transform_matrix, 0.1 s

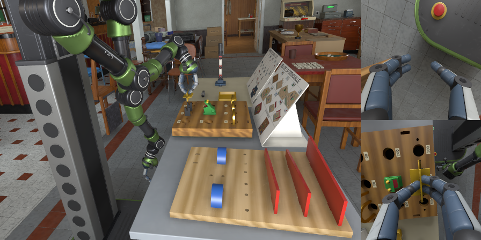R 345 309 912, -4 -25 -97, -100 1 4, 0, tips 0 -8 145, 12 8 146, -12 7 146. L 126 281 381, 22 -11 -97, -93 -34 -17, 40, tips 0 29 146, 12 -28 147, -12 -28 147. Base. Camera 533 -865 1284, -18 90 -40, 98 17 -7
right matrix: 0.000 -0.999 -0.040 0.345 -0.969 0.010 -0.247 0.309 0.247 0.039 -0.968 0.912; gripper: 0.000; thumb: 0.000 -0.008 0.145; index: 0.012 0.008 0.146; middle: -0.012 0.007 0.146
left matrix: 0.306 -0.927 0.216 0.126 -0.935 -0.336 -0.113 0.281 0.177 -0.167 -0.970 0.381; gripper: 0.040; thumb: 0.000 0.029 0.146; index: 0.012 -0.028 0.147; middle: -0.012 -0.028 0.147
base: 0.000 0.000 0.000

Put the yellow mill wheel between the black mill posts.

right matrix: 0.000 -0.999 -0.054 0.345 -0.972 0.012 -0.236 0.320 0.237 0.052 -0.970 0.890; thumb: 0.000 0.002 0.140; index: 0.012 0.000 0.143; middle: -0.012 -0.001 0.143
left matrix: 0.306 -0.927 0.217 0.126 -0.935 -0.335 -0.112 0.281 0.177 -0.168 -0.970 0.381
